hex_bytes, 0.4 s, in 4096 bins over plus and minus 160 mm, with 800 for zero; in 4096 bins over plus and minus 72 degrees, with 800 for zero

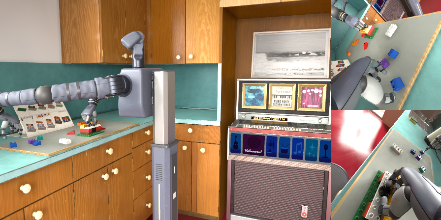R -466 348 1842, 11 99 6, -41 10 -91, 15, tips 16 25 107, 17 66 107, 7 45 63, -10 43 56, -22 42 51. L -814 343 1536, -8 99 10, -79 0 -62, 34, tips 15 -13 124, 15 -81 125, 6 -44 75, -10 -40 66, -22 -39 59. Base. Camera 413, 0 13 99, 100 1 0

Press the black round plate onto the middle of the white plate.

8037FE81E7FF7FF7F9FE580080080080080080080080080080080080080080080081B8008B67FF8007F9AEB7FF7BE7FA7FF8327F4800800800800800800800800800800800800
